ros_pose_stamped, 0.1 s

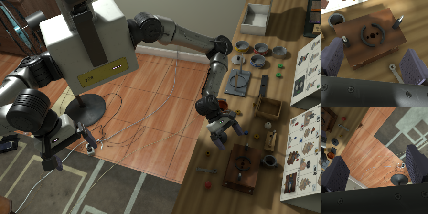R 522 -168 587, 18 19 -96, 4 -98 -18, 94. L 494 353 178, 79 17 -59, 21 -98 0, 94. Camera 981 -41 1202, -60 17 -78, 42 90 -14
right_pose: {position: {x: 0.5217, y: -0.1682, z: 0.5873}, orientation: {x: -0.991, y: -0.011, z: -0.094, w: 0.094}}
right_gripper: {position: 0.0940}
left_pose: {position: {x: 0.4943, y: 0.3530, z: 0.1782}, orientation: {x: -0.886, y: -0.093, z: -0.452, w: 0.048}}
left_gripper: {position: 0.0940}

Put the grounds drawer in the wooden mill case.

right_pose: {position: {x: 0.5216, y: -0.1683, z: 0.5872}, orientation: {x: -0.991, y: -0.011, z: -0.094, w: 0.094}}
left_pose: {position: {x: 0.4666, y: 0.3270, z: 0.1396}, orientation: {x: -0.894, y: -0.064, z: -0.443, w: 0.032}}
left_gripper: {position: 0.0551}
